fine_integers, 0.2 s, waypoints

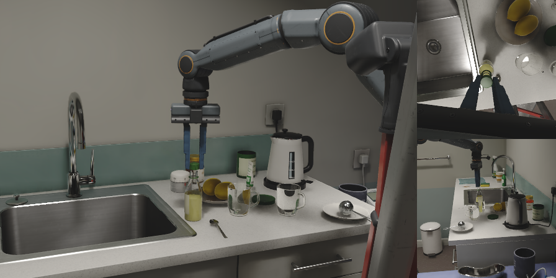R 418 587 162, 0 0 -100, 18 -98 0, 26. Camera -905 429 513, 97 9 -20, 10 -100 2
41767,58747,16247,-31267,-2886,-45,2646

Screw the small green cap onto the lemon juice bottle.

42344,59004,15247,-31314,-2880,-151,15
